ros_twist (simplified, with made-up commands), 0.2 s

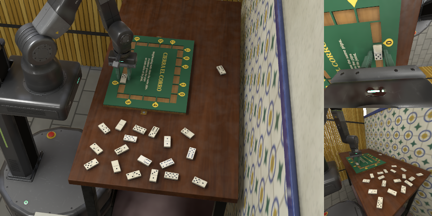R 338 152 31, 0 0 -100, -100 -1 0, 33. Base. Camera 659 -1175 1373, -8 66 -75, 99 13 1

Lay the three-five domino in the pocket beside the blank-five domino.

twist: {linear: {x: -0.002, y: 0.001, z: 0.030}, angular: {x: 0.00, y: 0.00, z: 0.00}}
gripper: {position: 0.038}
cmd_vel: {linear: {x: 0.000, y: 0.000}, angular: {z: 0.00}}
